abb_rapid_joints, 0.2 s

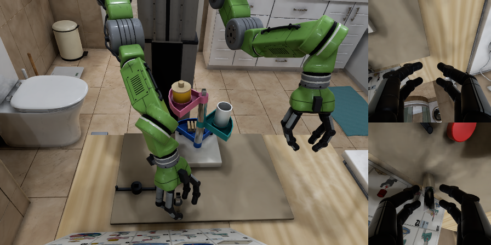R joints -18 31 15 38 32 -76 -98, 654 35 880, 27 26 -93, -70 71 0, 39, tips 18 -28 147, 18 28 147, -18 28 147, -18 -28 146. L joints 16 -2 53 67 42 -122 -78, 581 341 1048, 33 9 -94, 21 96 17, 29, tips 18 23 147, 18 -22 146, -18 -22 147, -18 23 147. Torso joints 832. Base. Camera 985 -21 1497, -72 9 -68, 6 100 7
T_ROB_R: MoveAbsJ [-18.1,30.5,15.3,38.2,32.0,-75.8,-98.0], vmax, fine, tool0;
T_ROB_R: g_MoveTo 39.4;
T_ROB_R: Set_thumb [18.4,-27.5,146.9];
T_ROB_R: Set_index [18.4,27.9,146.6];
T_ROB_R: Set_middle [-18.4,28.0,146.7];
T_ROB_R: Set_ring [-18.4,-27.8,146.5];
T_ROB_L: MoveAbsJ [16.0,-2.2,53.3,67.2,42.2,-121.9,-77.8], vmax, fine, tool0;
T_ROB_L: g_MoveTo 28.7;
T_ROB_L: Set_thumb [18.1,22.6,146.7];
T_ROB_L: Set_index [18.4,-22.2,146.2];
T_ROB_L: Set_middle [-18.4,-22.2,146.9];
T_ROB_L: Set_ring [-18.4,22.5,146.9];
Set_torso [832.0];
Set_base [0.0,0.0,0.0];

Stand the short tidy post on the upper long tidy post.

T_ROB_R: g_MoveTo 17.6;
T_ROB_R: Set_thumb [18.4,-15.2,147.0];
T_ROB_R: Set_index [18.4,16.1,146.6];
T_ROB_R: Set_middle [-18.4,16.2,146.7];
T_ROB_R: Set_ring [-18.4,-16.0,146.5];
T_ROB_L: g_MoveTo 29.1;
T_ROB_L: Set_thumb [18.1,22.5,146.7];
T_ROB_L: Set_index [18.4,-22.1,146.3];
T_ROB_L: Set_ring [-18.4,22.6,146.8];
Set_base [0.1,0.0,0.0];
